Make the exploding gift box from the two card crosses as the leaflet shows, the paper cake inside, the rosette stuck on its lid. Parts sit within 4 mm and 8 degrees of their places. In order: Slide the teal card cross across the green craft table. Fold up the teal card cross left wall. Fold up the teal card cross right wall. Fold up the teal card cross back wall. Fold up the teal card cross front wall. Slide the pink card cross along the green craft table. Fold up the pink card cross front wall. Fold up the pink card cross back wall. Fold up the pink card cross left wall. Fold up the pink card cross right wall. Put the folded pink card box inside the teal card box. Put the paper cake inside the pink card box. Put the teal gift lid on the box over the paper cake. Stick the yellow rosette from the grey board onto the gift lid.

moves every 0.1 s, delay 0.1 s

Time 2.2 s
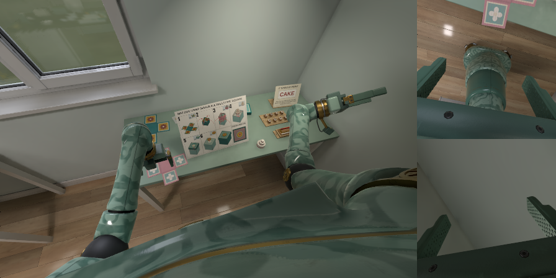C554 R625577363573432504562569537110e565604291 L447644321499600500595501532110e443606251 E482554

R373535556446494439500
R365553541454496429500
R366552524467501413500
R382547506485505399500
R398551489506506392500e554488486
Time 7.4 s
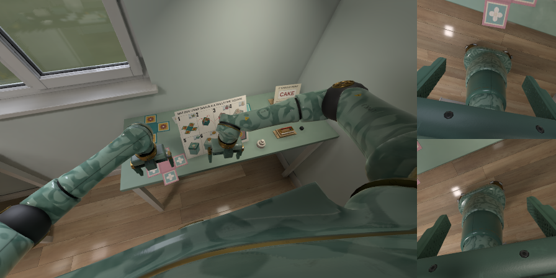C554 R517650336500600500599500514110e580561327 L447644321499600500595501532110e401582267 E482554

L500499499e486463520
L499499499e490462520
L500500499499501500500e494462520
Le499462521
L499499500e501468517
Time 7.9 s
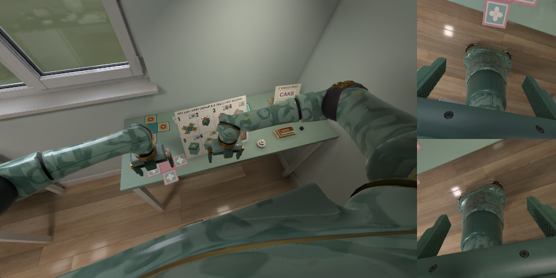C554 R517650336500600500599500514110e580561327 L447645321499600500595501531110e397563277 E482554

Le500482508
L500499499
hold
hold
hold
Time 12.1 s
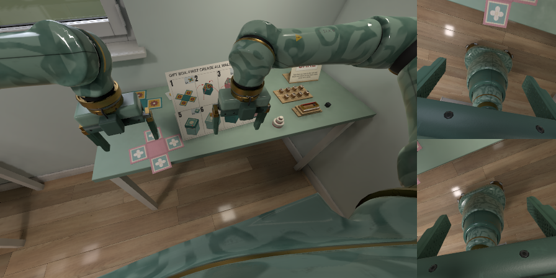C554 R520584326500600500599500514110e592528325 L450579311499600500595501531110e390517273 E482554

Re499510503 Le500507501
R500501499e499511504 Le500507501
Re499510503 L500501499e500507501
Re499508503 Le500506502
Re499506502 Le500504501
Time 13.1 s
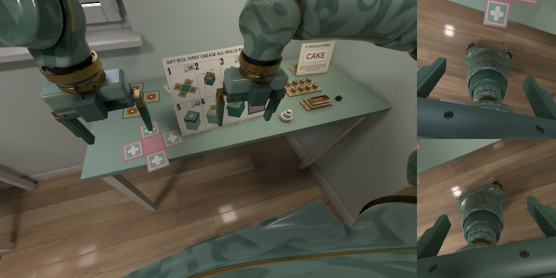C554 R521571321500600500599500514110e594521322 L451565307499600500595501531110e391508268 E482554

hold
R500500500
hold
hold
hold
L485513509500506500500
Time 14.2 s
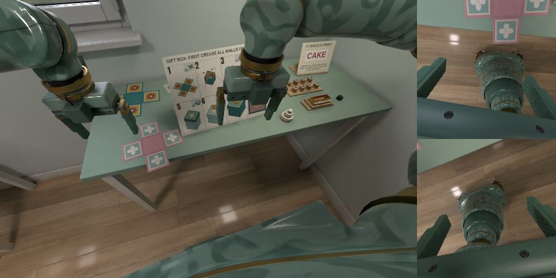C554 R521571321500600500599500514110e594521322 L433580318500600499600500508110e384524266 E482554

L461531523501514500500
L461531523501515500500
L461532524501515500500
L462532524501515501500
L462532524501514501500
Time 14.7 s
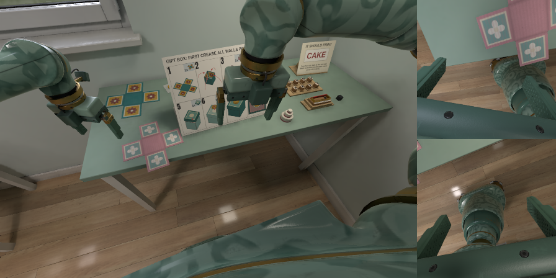C554 R521571321500600500599500514110e594521322 L413597330500600499598500481110e382538265 E482554

L464530522501513500500
L476519514501509500500
hold
hold
hold
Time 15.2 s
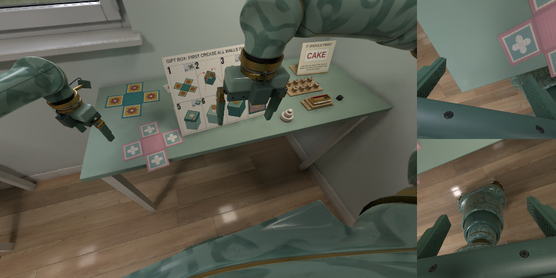C554 R521571321500600500599500514110e594521322 L403605336500600499595500469110e384544267 E482554

hold
hold
B500501499
B500505496
B501510492
B501516488
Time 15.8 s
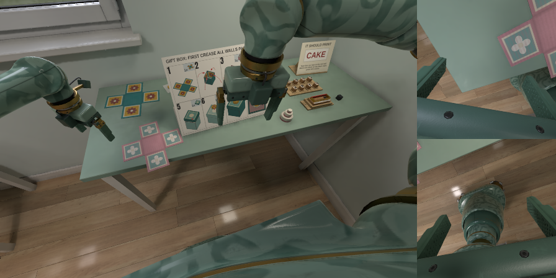C554 R521571321499600500599501514110e593521322 L403605336500600499595500469110e383544267 E482554

B501521483
B502526479
B503531475
B503537471
B503542467
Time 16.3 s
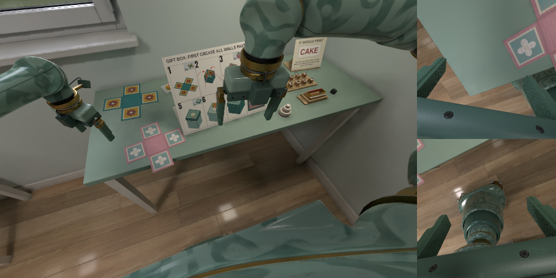C554 R521571321500600500599501514110e593521320 L403605336500600499595500469110e382544268 E482554

L499500499 B504546463
B504549460
B505553457
B505557454
B506560452
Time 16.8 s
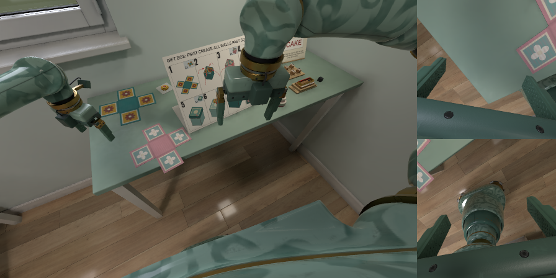C554 R521571321499600500599501514110e592521320 L403605336500600499595500469110e381544268 E482554

B506563450
B507565448
B507567446
B507569445
B507570444
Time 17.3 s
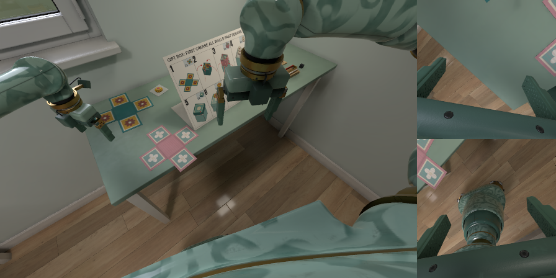C554 R521571321500600500599500514110e594521322 L403606336500600499595500469110e384544267 E482554

B507571444
B507570444
B507569444
B507570444
B507568446
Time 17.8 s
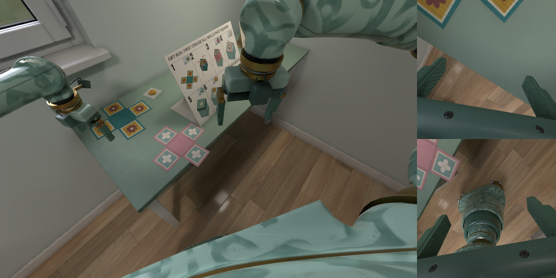C554 R521571321500600500599500514110e592521319 L403605336500600499595500469110e381544268 E482554

B507566447
B507564449
B506562450
B505559453
B505555456
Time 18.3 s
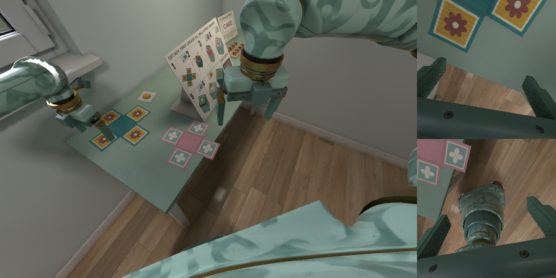C554 R522571321500600500599500514110e593521320 L403606336500600499595500469110e382544268 E482554

B505552458
B504548461
B504544465
B504540469
B503535472
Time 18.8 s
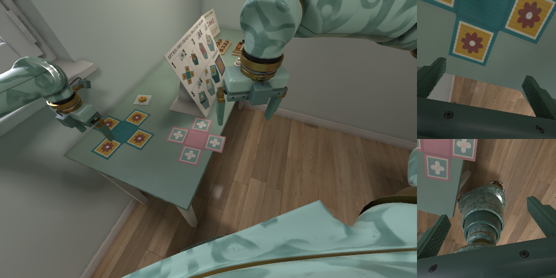C554 R521571321500600500599500514110e594521322 L403605336500600499595500469110e384544267 E482554

B502529476
B502525480
B501520485
B501514489
B500508493
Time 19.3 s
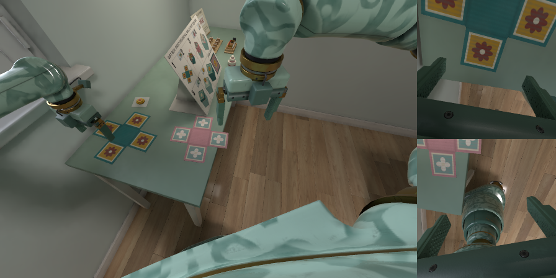C554 R522571321500600500599500514110e594521322 L403606336500600499595500469110e384544267 E482554

hold
hold
hold
hold
L500520504500500500493
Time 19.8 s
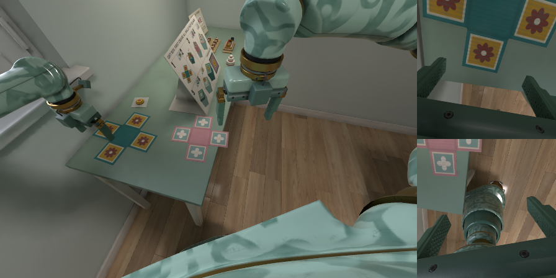C554 R521571321500600500599500514110e594521322 L403606336500600499595500469110e384544267 E482554

L501541508
L501552508
L501549505501501499500
L501538502
L500525500
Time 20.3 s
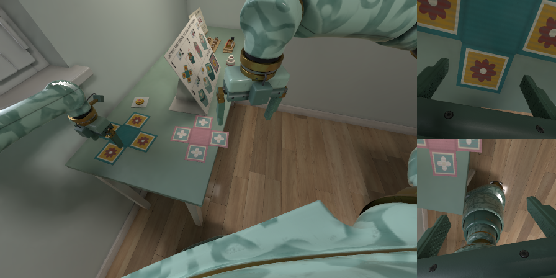C554 R521571321500600500599500514110e594521322 L403626339501600499595499468103e390556270 E482554

L500514500
L500508500
L500505500
L500504499
hold
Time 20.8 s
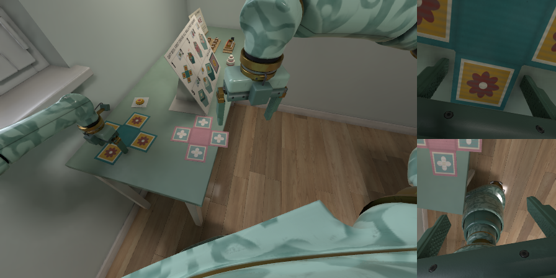C554 R521571321500600500599500514110e594521322 L403632339500600500595500468103e392559270 E482554

L501502499500500500500
hold
hold
L500501499
L500501499500500499479
hold
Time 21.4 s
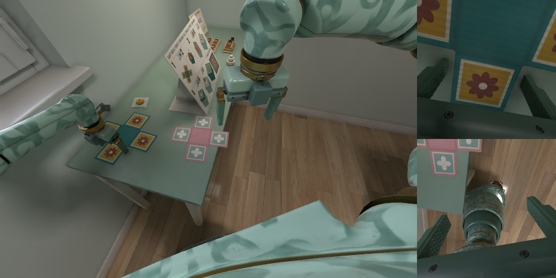C554 R521571321500600500599500514110e594521322 L403632339500600500595500468101e392559270 E482554

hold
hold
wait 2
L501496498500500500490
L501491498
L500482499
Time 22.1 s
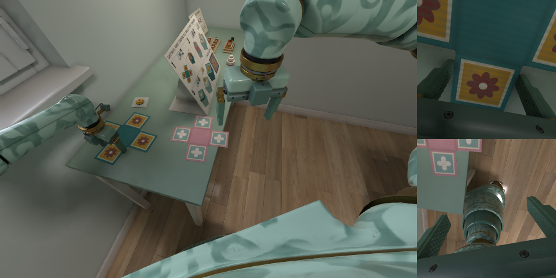C554 R521571321500600500599500514110e594521322 L403632339500600501595501468088e391558269 E482554

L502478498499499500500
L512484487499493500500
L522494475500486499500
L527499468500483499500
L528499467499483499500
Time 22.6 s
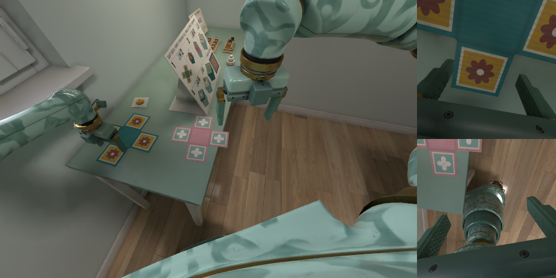C554 R521571321500600500599500514110e594521322 L411625330500600501599500484078e385555265 E482554

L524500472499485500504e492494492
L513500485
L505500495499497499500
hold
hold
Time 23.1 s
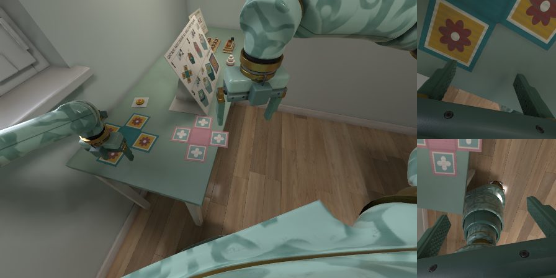C554 R521571321500600500599500514110e594521322 L417625323500600500600500498082e382553262 E482554

L489501513500507500521
L478503526500514500500
L472505533500517500500
L474506531501516500500
L483510520501511501500
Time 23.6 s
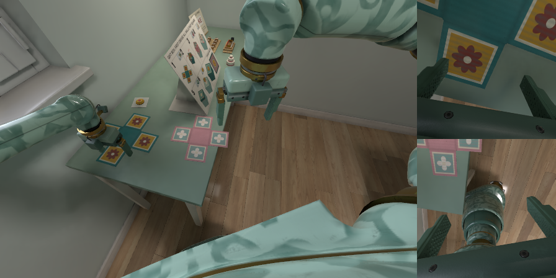C554 R521571321500600500599500514110e594521322 L408627334501600499598499479103e388556268 E482554

L494514507
L499512501
L500507500
L500505500
L500504499
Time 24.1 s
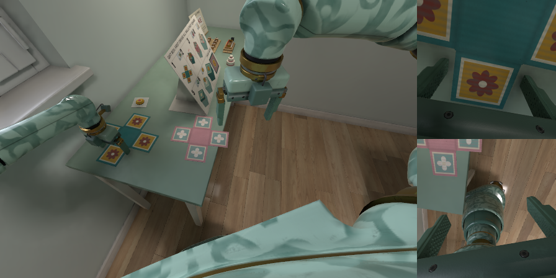C554 R521571321500600500599500514110e594521322 L405632337500600500596500473103e391559269 E482554

hold
hold
hold
L500500499500500499479
hold
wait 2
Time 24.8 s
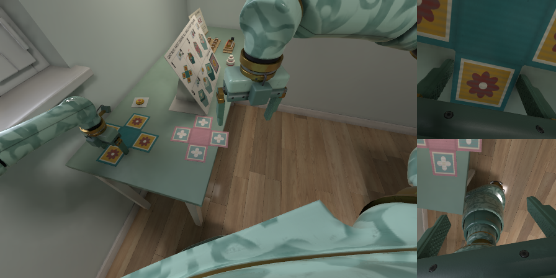C554 R521571321500600500599500514110e594521322 L405633337500600500596500473088e390559269 E482554

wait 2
L500499500500500500490
L501499499500499500500
L504498494500497500500
L508498487500494500500
L511498482500492500500
L513499479499490500500
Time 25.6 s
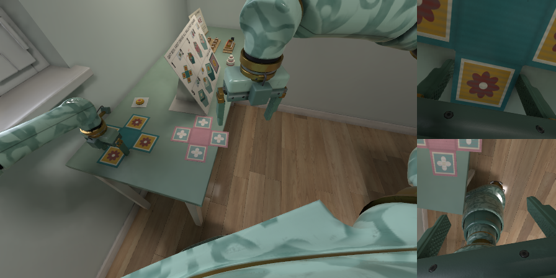C554 R521571321500600500599500514110e594521322 L407632334500600501598501479088e387558266 E482554

L516500478499489499500
L518499477499488499500
L520499476500488500500
L522499475500487500500
L523500476499486499500
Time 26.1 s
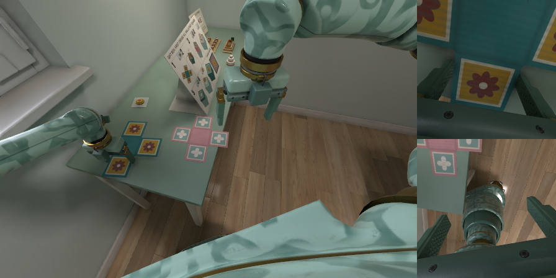C554 R521571321500600500599500514110e594521322 L417632322499600501600501500088e383558261 E482554

L524500477499486499500
L525500478499487500500
L525499479500487500500
L524499480500487500500
L524499482499488500500
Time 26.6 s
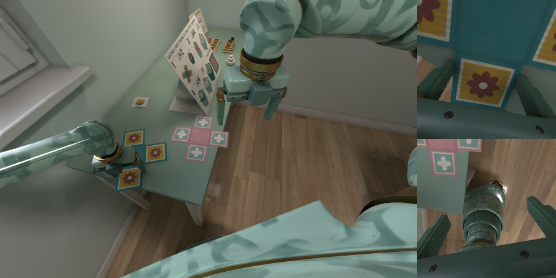C554 R521571321500600500599500514110e594521322 L429632311500600501597500525088e382558260 E482554

L523500484499489500500
L521500486500490499500
L519500488500491499500
L516500491500493500500
L509500495500496500500
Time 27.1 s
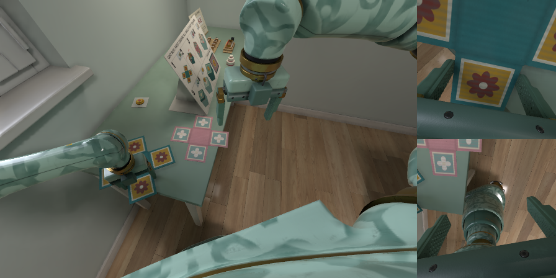C554 R521571321500600500599500514110e594521322 L441632303500600500591500542088e385559263 E482554

L503501498500498500514
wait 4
L500500500
hold
hold
hold
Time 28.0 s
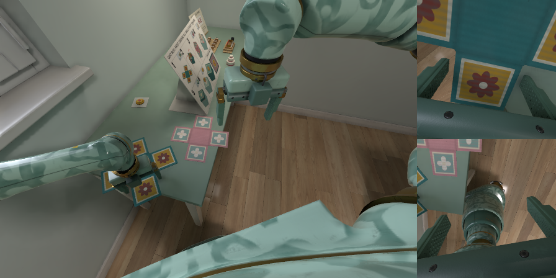C554 R521571321500600500599500514110e594521322 L442633303500600500589500545102e385559263 E482554

R480509501499498505460 L500489499
R461519503497495509460 L501478498500502500460
R451523503496494511460 L506472494500507500460
R451523503497494512460 L511471488500513500460
R451523503497494513460 L514470484500516500460
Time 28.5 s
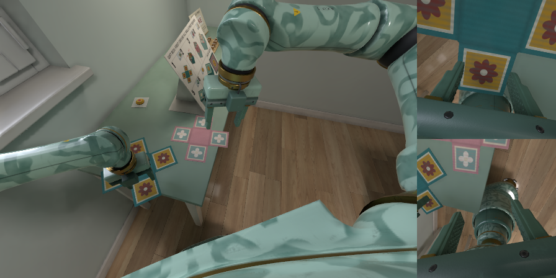C554 R504580322486599494597515521039e584529328 L445622300500600500593500536051e384553264 E482554

R452522503497494513461 L514470483499517500460
R451522503497494512500 L514471483499517500477
R451522503497494512500 L515471483499517500500
R451522503497494512500 L515471483500517500500
R452522503497494513500 L514473485500515500500
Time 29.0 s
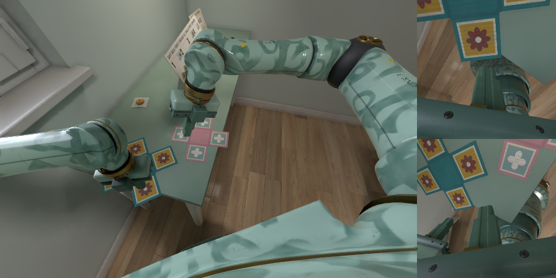C554 R478592324467593485589536530000e568543331 L452607291500600500600500506000e385544268 E482554

R452522503497494513500 L508483490499510500500
R452522503497494513500 L503493496499504500500
R451522503497494512500
R454520502497495511500
R471512501499497508500
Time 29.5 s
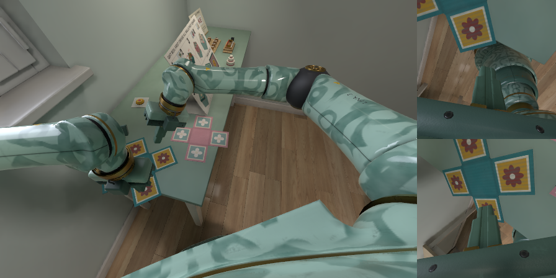C554 R453603326451584475576555536000e552556329 L454602289500600500600500497000e386541269 E482554

R489504500
hold
hold
R501519500 L502515497
R502538499500501500500 L503531495
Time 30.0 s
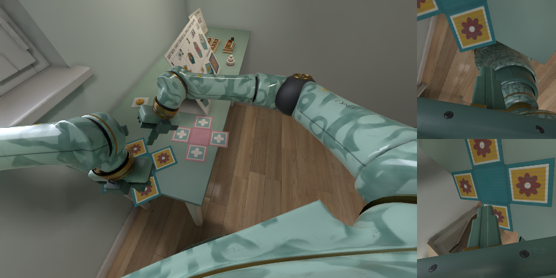C554 R451607326449582475573557537000e550559328 L454605289500600500600500497000e386542269 E482554

R503548499 L504538494
R503545499500501501500 L503537495
R502536499 L504537494
R501526499 L504536494
R500516500e498511494 L502530496
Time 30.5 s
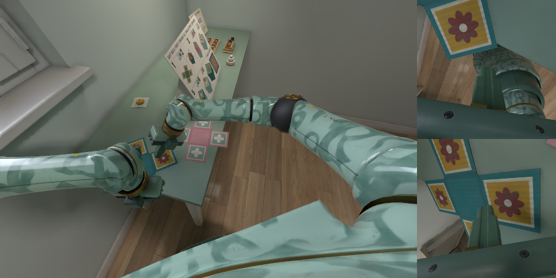C554 R452629326448582475573558536000e550570324 L456626286500600499600500497000e388557268 E482554

R500510500 L500522498
R500506500 L500514500
R500506500 L500509501
R500507500 L500506501
R501507499 L500505501
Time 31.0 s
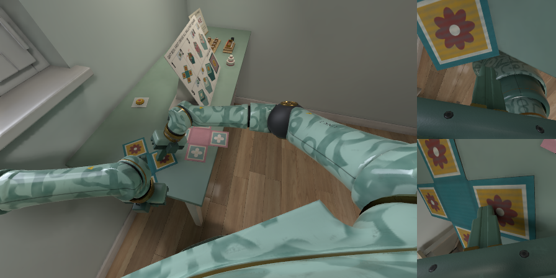C554 R451632326448581475573558536000e549572322 L456633286500600500600500497000e389562266 E482554

hold
R501506499
hold
hold
L497500502
L496501504500499500500
